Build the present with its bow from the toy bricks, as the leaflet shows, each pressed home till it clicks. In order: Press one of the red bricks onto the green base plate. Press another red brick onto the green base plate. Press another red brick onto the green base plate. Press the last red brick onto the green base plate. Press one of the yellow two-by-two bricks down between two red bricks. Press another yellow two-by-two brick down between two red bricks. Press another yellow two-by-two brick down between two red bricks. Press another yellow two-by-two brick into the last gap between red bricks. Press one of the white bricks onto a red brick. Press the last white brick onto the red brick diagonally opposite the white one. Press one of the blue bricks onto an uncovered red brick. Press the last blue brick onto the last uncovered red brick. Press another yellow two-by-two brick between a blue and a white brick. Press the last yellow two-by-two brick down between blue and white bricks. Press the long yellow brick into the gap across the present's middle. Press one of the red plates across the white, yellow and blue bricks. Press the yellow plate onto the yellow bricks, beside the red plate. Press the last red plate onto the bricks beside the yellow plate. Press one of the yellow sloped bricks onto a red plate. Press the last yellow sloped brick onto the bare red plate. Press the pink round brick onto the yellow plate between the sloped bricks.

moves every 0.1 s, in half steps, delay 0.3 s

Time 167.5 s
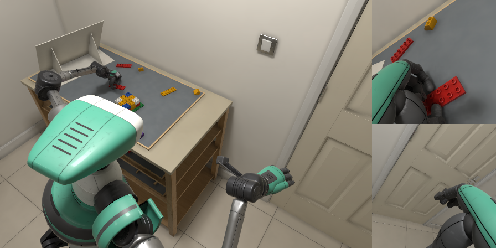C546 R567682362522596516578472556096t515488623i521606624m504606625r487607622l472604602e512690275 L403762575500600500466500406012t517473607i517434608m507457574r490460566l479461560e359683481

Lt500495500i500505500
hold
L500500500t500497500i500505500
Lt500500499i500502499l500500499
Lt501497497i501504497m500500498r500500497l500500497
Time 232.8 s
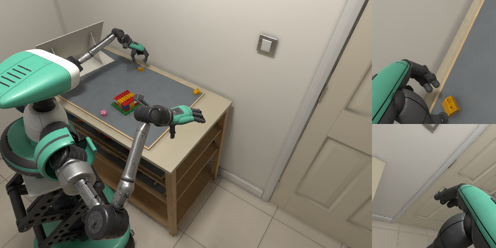C546 R504682423522596516578472556096t515488623i521606624m504606625r487607622l472604602e449690336 L434744617500600500406500466043t515482624i523424625m506425625r490460566l478461560e353712553

L500514500
L500530500
L498544500500498500500
L498550500t500497500i500503500m500502500
L500542500t500495500i500505500m500504500
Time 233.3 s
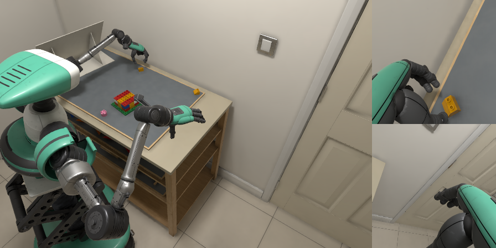C546 R504682423522596516578472556096t515488623i521606624m504606625r487607622l472604602e449690336 L434746617500600500406500466043t515482624i523424625m506425625r490460566l478461560e353714553

L500528498i500505500m500504500
L500512498t500496500i500505500m500504500
Lt500496500i500505500m500504500
Li500505500m500504500
L500500500t500501500i500501500m501504500
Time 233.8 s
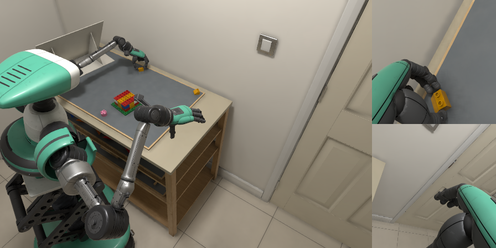C546 R504682423522596516578472556096t515488623i521606624m504606625r487607622l472604602e449690336 L434756617500600500406500465035t515478624i523429625m506428625r490460566l478461560e352717552

Lt500499500i500502500m501500500
Lt501488498i499506499m500503499r500500498l500500499
Lt502478494i499510497m499507497r500500497l501500497
Lt502473492i499513496m499511496
L500498500t502475492r500500497l501499497
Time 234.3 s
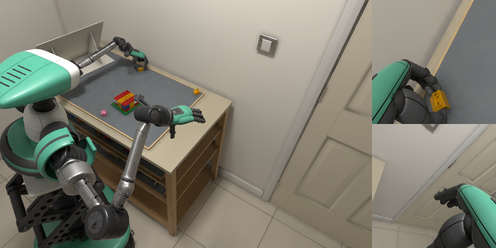C546 R504682423522596516578472556096t515488623i521606624m504606625r487607622l472604602e449690336 L434757617500600500406500465030t515477625i524433626m507432625r490460566l478461560e352717552

L500492500t503475492i498515496m500512496r500500497
L500482500r500500497l500500498
L500470498500502500500r500500497l500500498
L498460492500508500500
L495456480500520500500r500499497l500499498
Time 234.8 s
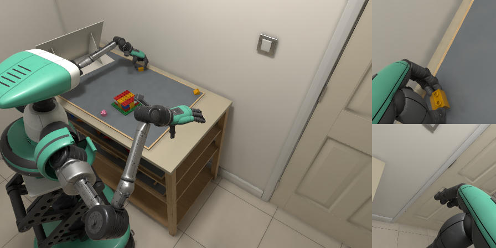C546 R504682423522596516578472556096t515488623i521606624m504606625r487607622l472604602e449690336 L434756617500600500406500465026t515474624i524434626m506433625r490460561l479460556e352717552

L493462470500530500500
L490472456500544500500
L488484444498556500500r499499499l500499498
L485490437498564500500e490496502
L485492435498566500500
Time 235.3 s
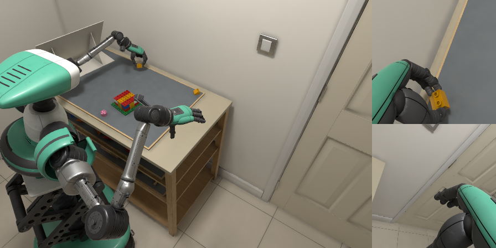C546 R504682423522596516578472556096t515488623i521606624m504606625r487607622l472604602e449690336 L433746613500600501402500481026t515474624i524434626m507433625r491459557l479459553e351715553

L483490435498566500500r500499499
L485492435498566500500
L485492435498568500500
L487492433498568500500
L485492433498566500500
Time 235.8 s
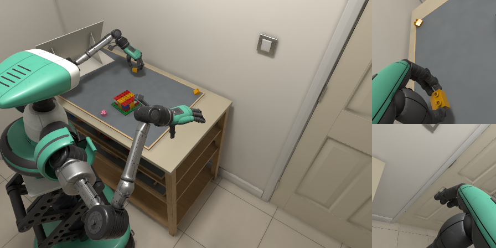C546 R504682423522596516578472556096t515488623i521606624m504606625r487607622l472604602e449690336 L429743596500600500408500538026t515474624i524434626m507433625r490458556l478458551e349715553

L485492435500566500500
L485492435500566500500e510492502
L485492435498566502500e504480506
L485490435498566502500e500472508
L485492435498566500500e500470508
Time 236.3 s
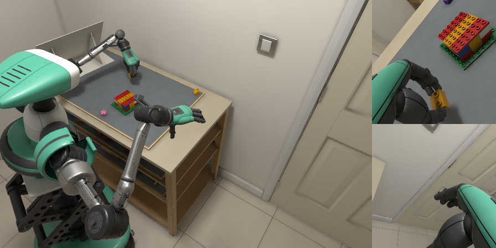C546 R504682423522596516578472556096t515488623i521606624m504606625r487607622l472604602e449690336 L424741577501600501451500587026t515474624i524434626m507433625r490458556l478458551e352715553

L485492435498566500500e500470506
L485492433500566502500t504474491r500499500e502466506
L485492435500566502500e504456508
L485492435498566500500e504448508
L485494439498562500500e504454504
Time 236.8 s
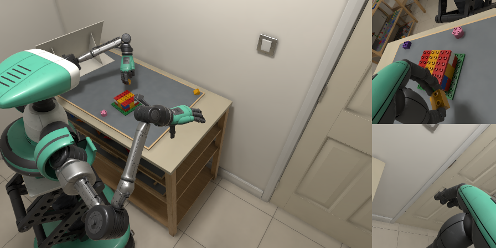C546 R504682423522596516578472556096t515488623i521606624m504606625r487607622l472604602e449690336 L420739560500600501510499600026t515474624i524434626m507433625r490457556l478458551e352707555

L485498443498558500500e508458502
L488504454500546502500e510470500
L493510466500532502500e508484500
L497510482498518500500e506492500
L500510492498508500500e502494500
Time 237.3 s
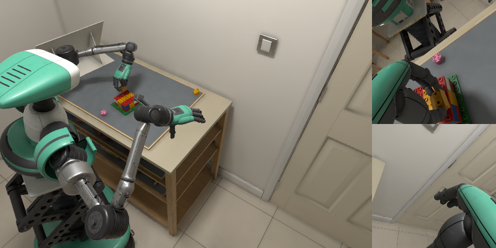C546 R504682423522596516578472556096t515488623i521606624m504606625r487607622l472604602e449690336 L417739545500600501559500580026t516474624i524433626m507433625r490457556l478458551e353696556

hold
hold
hold
hold
hold
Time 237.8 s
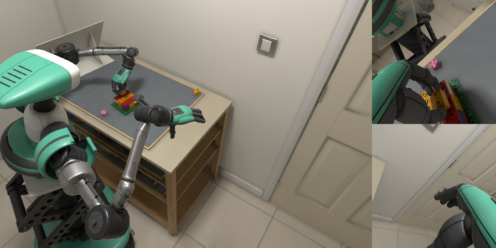C546 R504682423522596516578472556096t515488623i521606624m504606625r487607622l472604602e449690336 L416741542500600500566500575026t516474624i524433626m507433625r490457556l478458551e354695556

Le500484500
Le498470498
Le498464498
Le502464498
Le504466498
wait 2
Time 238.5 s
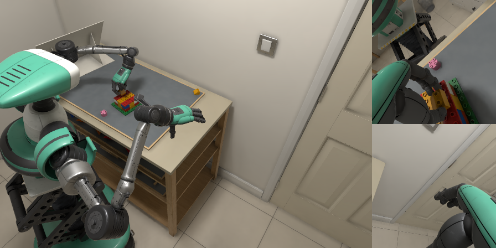C546 R504682423523596516578472556096t515488623i521606624m504606625r487607622l472604602e448689336 L416740542500600500566500575026t516474624i524433626m507433625r490457556l478458551e354690555

hold
hold
hold
hold
L498502502e498492498
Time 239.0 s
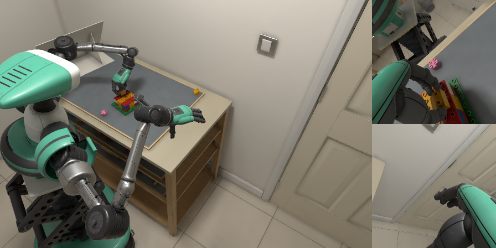C546 R504682423522596516578472556096t515488623i521606624m504606625r487607622l472604602e449690336 L416741542500600500566501575026t516474624i524433626m507433625r490457556l478458551e354685555

L498506502500502500500e500492498
L498506502500502502500e506502500
L498508500e504506500
L500506500
L500506500
L498510500
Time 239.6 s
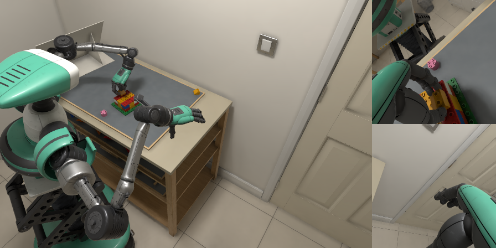C546 R504682423522596516578472556096t515488623i521606624m504606625r487607622l472604602e449690336 L416742542499600500567501574026t516474624i524433626m507433625r490457556l478458551e355685555

L500508500t503475492i498515495
L500510500
L500514500
L500518500
L500518500
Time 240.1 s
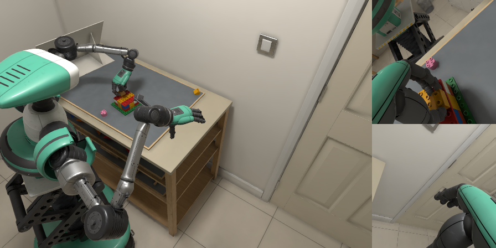C546 R504682423522596516578472556096t515488623i521606624m504606625r487607622l472604602e448689336 L416743542499600500567501574026t516474624i524434626m507433625r490457556l478458551e355685555

L500520502
L500524502
Lt501475492i498514496
hold
hold
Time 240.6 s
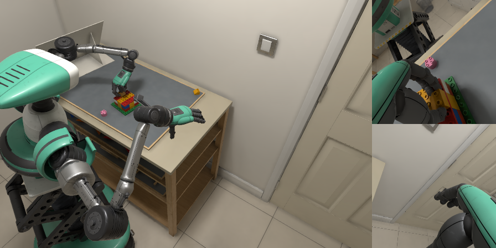C546 R504682423523596516578472556096t515488623i521606624m504606625r487607622l472604602e448689336 L416745542499600500567501574026t516474624i524434625m507433625r490457556l478458551e355686555

L500510502t501487497i499507498m499506498
L500498502t501500500i500501500m500501500
L502498502t500501500i500499500m500499500
L502498500t500501500i500499500m500499500
L500492500t500501500i500498500m500498500
L498482500t500502500i500498500m500498500
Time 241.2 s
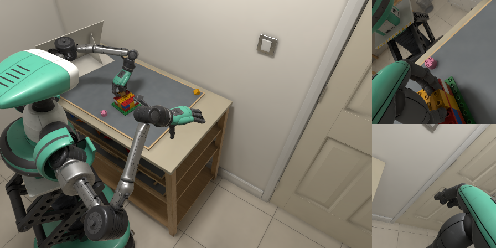C546 R504682423522596516578472556096t515488623i521606624m504606625r487607622l472604602e448690336 L416744542499600500567501574027t516475624i524433626m506433625r490457556l478458551e355686555

L500468500t500504500i500494500m500496500r500502503l500501503
L500458502500498500500t499503500r500503504
L500456510500488500500i499497500m500497500r500502506l501502506e492478498
L499460518500476500500t499501500i499498500m500497501r500501505
L501470530498462500500t500502500r500500504l500500503
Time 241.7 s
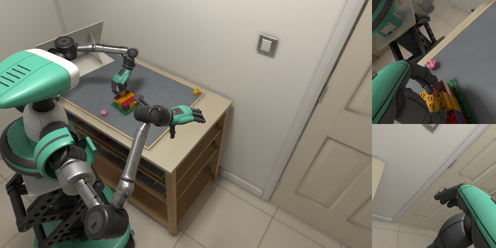C546 R504682423522596516578472556096t515488623i521606624m504606625r487607622l472604602e448689336 L416740543499600500567501574036t516480624i524428626m507428625r490458558l478459552e354684555

L500484540498450500500m500498500l500500502
L500492548500440500500i500499500r500500502l500500502
L500496552500436500500
L502498552500436500500e466498503
L502498550500436498500
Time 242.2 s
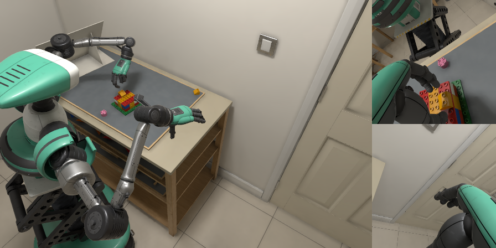C546 R504682423522596516578472556096t515488623i521606624m504606625r487607622l472604602e448689336 L416732550499600499540502592042t515482624i523425626m507425625r490460564l478460558e349683556

L502496550502436498500
L500496552502436500500
L500496552500436500500
L500496550500436500500
L500498550500436500500
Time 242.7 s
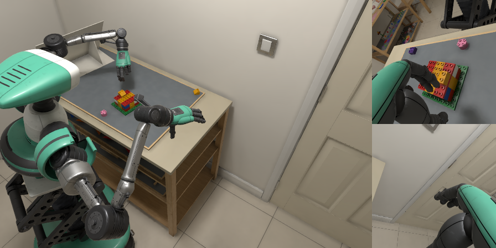C546 R504682423522596516578472556096t515488623i521606624m504606625r487607622l472604602e449690336 L417731562500600499487501599043t515482624i524424626m507424625r490460566l478460559e341683556

L500498550500436498500e460496498
L500496550502436498500
L502494550502436500500
L502496550500436500500
L502498550500436500500
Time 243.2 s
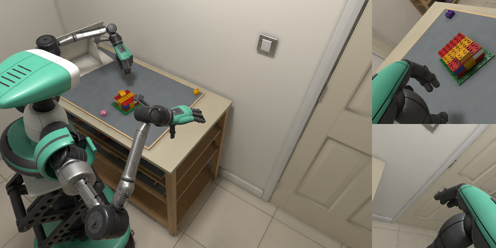C546 R504682423522596516578472556096t515488623i521606624m504606625r487607622l472604602e449690336 L417730577500600498430501571043t515482624i524424626m507424625r490460566l478460559e330684556

L500496552500436500500
L500496550500436500500
L500496550502436500500
L502498550502436500500e488492499
L502496550500436500500e496490500
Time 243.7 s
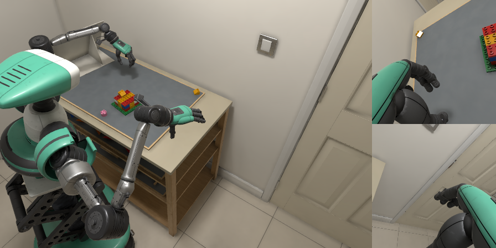C546 R504682423522596516578472556096t515488623i521606624m504606625r487607622l472604602e449690336 L418729590500600499402501520043t515482624i524424626m507424625r490460566l478460559e323685555

L502496550500436500500e502490498
L502498550500436500500e508490498
L502496548500436500500e516484501
L502498548500434502500e524482501
L502496550502434502500e532482503
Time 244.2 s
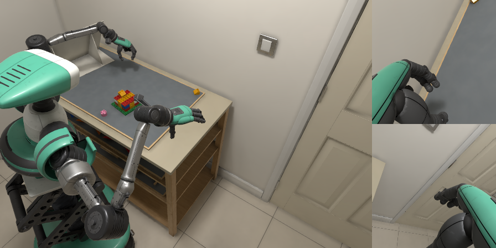C546 R504682423522596516578472556096t515488623i521606624m504606625r487607622l472604602e449690336 L418729603501600499406500467043t515482624i524424626m507424625r490460566l478460559e322684554

L502496552502436502500e542480502
L502496550500436502500
L502496550500434502500
L502498550500434500500
L502496550500436500500
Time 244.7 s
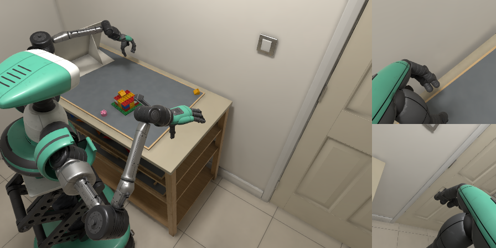C546 R504682423522596516578472556096t515488623i521606624m504606625r487607622l472604602e449690336 L419728617501600500444500417043t515482624i524424626m507424625r490460566l478460559e332678555

L502498548500436502500
L502506542500442502500
L501518534500452502500
L501536524500466500500
L501550516502480500500e546522492
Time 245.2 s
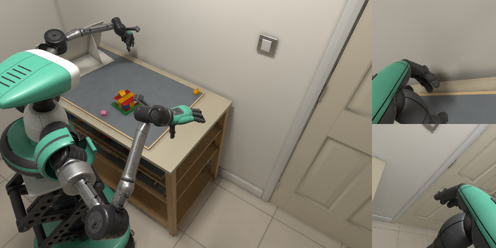C546 R504682423523596516578472556096t515488623i521606624m504606625r487607622l472604602e449690336 L419727630501600500494500400043t515482624i524424626m507424625r490460566l478460559e348677555

L498558508502490502500e522522495
L500552502e508526500
L500544498
L500524500
L500512500
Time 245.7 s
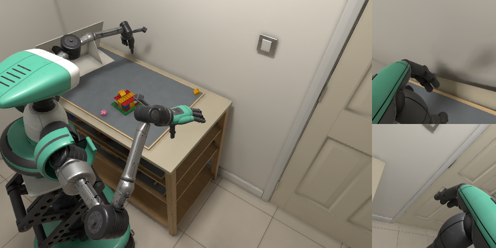C546 R504682423522596516578472556096t515488623i521606624m504606625r487607622l472604602e449690336 L420739636500600500523500403043t515482624i524424626m507424625r490460566l478460559e363684552

hold
hold
hold
hold
hold
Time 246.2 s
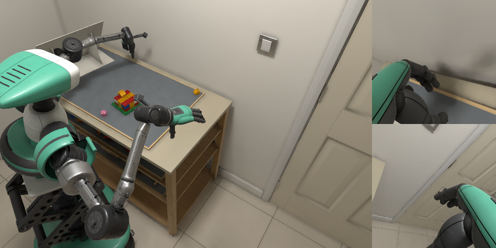C546 R504682423522596516578472556096t515488623i521606624m504606625r487607622l472604602e449690336 L420744636500600500522500403043t515482624i524424626m507424625r490460566l478460559e363686552

L498496500
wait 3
B501498500
B503493500
B505485500
B508476500
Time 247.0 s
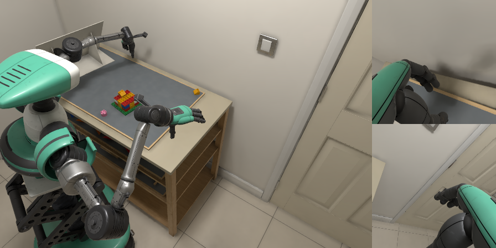C546 R504682423522596516578472556096t515488623i521606624m504606625r487607622l472604602e449690336 L420744636500600500522500403043t515482624i524424626m507424625r490460566l478460559e363686552

L506496496500500500500 B511468499
B514460499
B516454499
B518449500
B520444500
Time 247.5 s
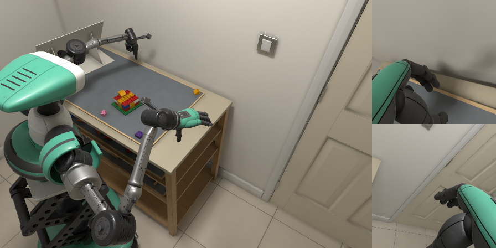C546 R511682418523596516578472556096t515488623i521606624m504606625r487607622l472604602e457690330 L428744630500600500522500403043t515482624i524424626m507424625r490460566l478460559e371686547

B521439499
B522436499
L502498496 B523434499
B524432499
B524432499
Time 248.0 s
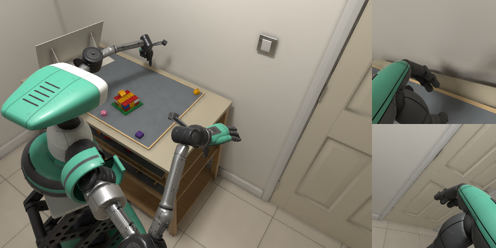C546 R539682398523596516578472556096t515488623i521606624m504606625r487607622l472604602e486690309 L456744611500600500522500402043t515482624i524424626m507424625r490460566l478460559e402686525

B524433499
B523434499
B522437499
B521441499
B519446499
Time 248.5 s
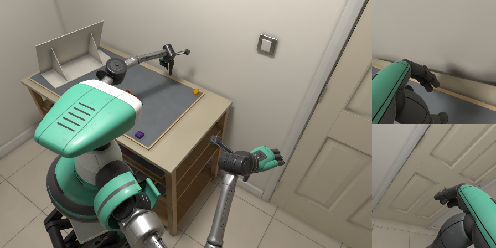C546 R570682375523596516578472556096t515488623i521606624m504606625r487607622l472604602e517690286 L488744588500600500522500402043t515482624i524424626m507424625r490460566l478460559e433686503

B517451500
B515458500
L496500502 B513464500
B510472499
B507480500
